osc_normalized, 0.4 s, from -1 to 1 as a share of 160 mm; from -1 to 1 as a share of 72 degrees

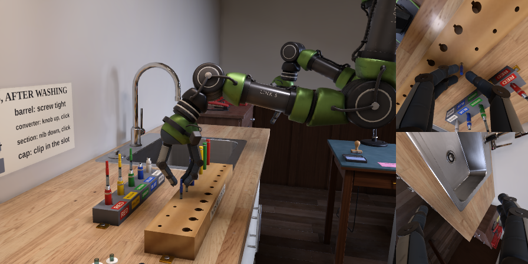R 393 -338 201, 67 -27 -70, 64 -26 72, 126, tips 0 -75 146, 12 74 147, -12 74 147. L 512 305 96, 0 0 -100, 76 65 0, 12, tips 0 15 145, 12 -14 147, -12 -14 146. Base. Camera 260 1032 365, 27 -94 -20, -96 -28 2

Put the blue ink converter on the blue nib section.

[-0.002, 0.000, 0.001, 0.000, 0.000, 0.000, -1.00, 0.000, 0.000, 0.000, 0.000, 0.000, 0.000, 0.000, 0.000, 0.000, -0.002, 0.002, -0.009, 0.000, 0.000, 0.000, 0.80, 0.000, 0.000, 0.000, 0.000, 0.000, 0.000, 0.000, 0.000, 0.000, 0.000, 0.000, 0.000]
